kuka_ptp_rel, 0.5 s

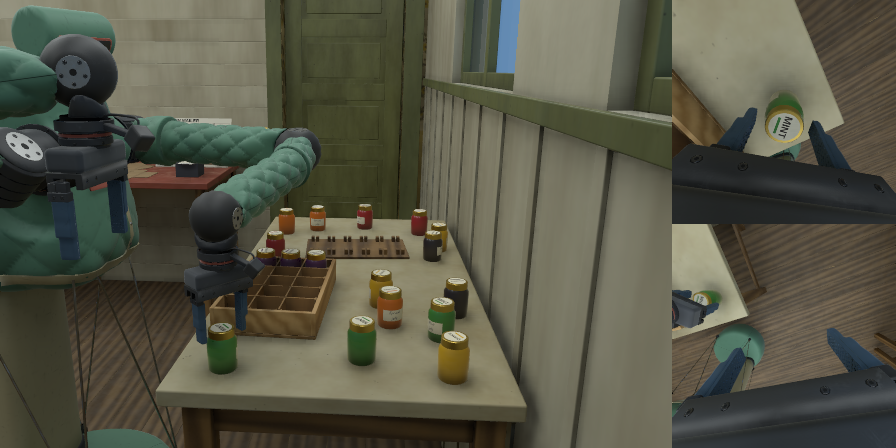R joints 44 106 -29 120 -72 98 -158, 484 -625 314, 0 0 -100, 0 -100 0, 110. L joints 90 -10 -95 89 -90 85 60, 563 -391 77, 0 0 -100, -63 -78 0, 70. Torso joints 604. Base. Camera 893 -1303 526, -13 96 -26, 99 14 0

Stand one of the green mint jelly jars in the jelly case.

L: PTP_REL {A1 0.10, A2 0.04, A3 -0.07, A4 0.23, A5 -0.22, A6 -0.07, A7 0.21}
L: GRIP(16.2)
